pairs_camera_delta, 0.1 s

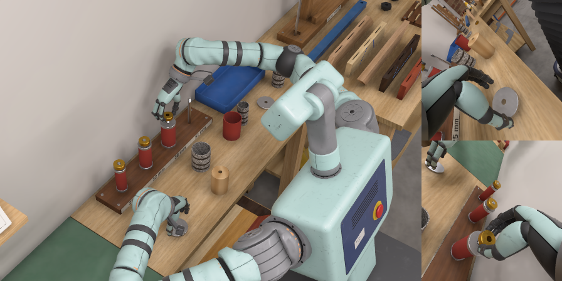R -123 -73 1734, -3 69 73, -76 46 -47, 25, tips 12 20 104, 17 58 105, 3 59 105. L -89 216 1607, -3 68 73, -46 64 -61, 69, tips 12 1 104, 18 -80 106, 3 -80 106. Base. Camera 1350, 3 -69 -72

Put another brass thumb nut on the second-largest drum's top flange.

R: position x=+0 y=+4 z=+4 grip=-14 thumb thumb_x=+1 thumb_y=+11 thumb_z=-3 index index_x=+0 index_y=-8 index_z=-2 middle middle_x=+0 middle_y=-4 middle_z=-2 | L: position x=+0 y=+0 z=+0 rotation rx=+0.0 ry=+0.0 rz=+0.0 thumb thumb_x=+0 thumb_y=+0 thumb_z=+0 index index_x=+0 index_y=+0 index_z=+0 middle middle_x=+0 middle_y=+0 middle_z=+0 | base forward=+0 left=+0 turn_left=+0.0
